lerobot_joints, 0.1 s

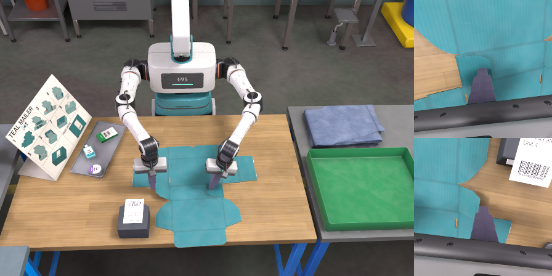R joints 99 6 -93 33 -84 96 -155, 632 -140 58, 0 -1 -100, 3 -100 1, 0. L joints 98 18 -100 48 -67 82 -149, 621 118 22, 1 -26 -97, 4 -97 26, 0. Torso joints 211. Base. Camera 1663 8 1491, -67 5 -74, 5 100 2
{"right_j1.pos": 98.7, "right_j2.pos": 5.9, "right_j3.pos": -93.2, "right_j4.pos": 32.6, "right_j5.pos": -84.0, "right_j6.pos": 96.2, "right_j7.pos": -155.2, "right_grip.pos": 0, "left_j1.pos": 97.6, "left_j2.pos": 17.5, "left_j3.pos": -99.9, "left_j4.pos": 47.8, "left_j5.pos": -66.8, "left_j6.pos": 81.6, "left_j7.pos": -148.8, "left_grip.pos": 0, "t1.pos": 210.7, "forward.pos": 0.0, "left.pos": 0.0, "turn_left.pos": 0.0}

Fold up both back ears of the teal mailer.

{"right_j1.pos": 99.4, "right_j2.pos": 0.3, "right_j3.pos": -92.7, "right_j4.pos": 26.1, "right_j5.pos": -83.3, "right_j6.pos": 97.3, "right_j7.pos": -156.2, "right_grip.pos": 0, "left_j1.pos": 97.0, "left_j2.pos": 17.1, "left_j3.pos": -99.9, "left_j4.pos": 47.2, "left_j5.pos": -66.7, "left_j6.pos": 81.3, "left_j7.pos": -149.3, "left_grip.pos": 0, "t1.pos": 210.1, "forward.pos": 0.1, "left.pos": 0.0, "turn_left.pos": 0.0}
